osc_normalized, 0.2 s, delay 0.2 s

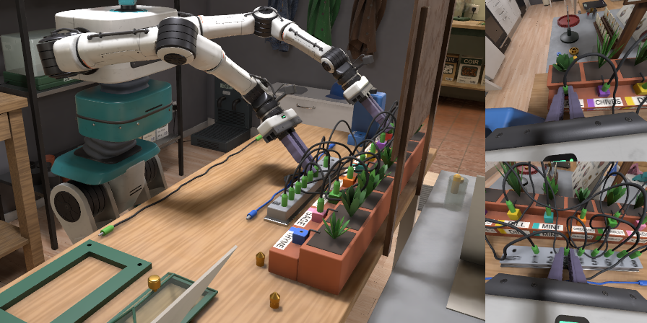R 613 16 913, 72 -12 -68, -16 -99 0, 12. L 738 355 951, 71 1 -70, 2 -100 0, 11. Base. Camera 943 -1114 1412, -39 84 -38, 90 43 2

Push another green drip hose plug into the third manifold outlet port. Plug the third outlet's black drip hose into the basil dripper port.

[-0.002, 0.001, 0.003, 0.000, 0.000, 0.000, 0.58, 0.000, 0.000, 0.000, 0.000, 0.000, 0.000, 0.59, 0.000, 0.000, 0.000]
